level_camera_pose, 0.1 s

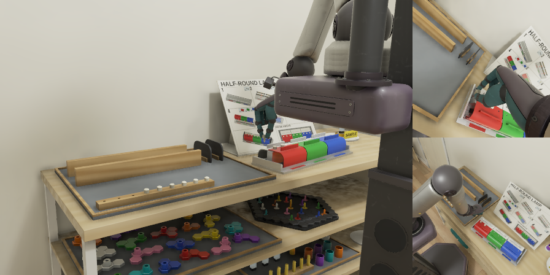R 188 250 1178, 0 100 0, -62 0 79, 2, tips 15 34 125, 16 57 126, 7 44 65, -10 41 58, -22 41 52. Base. Camera 369, 0 22 98, 100 -1 0
R547562544500600500438500579002t500500500i500500500m500500500r500500500l500500500 B500500500

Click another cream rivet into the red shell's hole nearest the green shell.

R562563556500600500437500578000t500508497i501490497r501500501l501499500
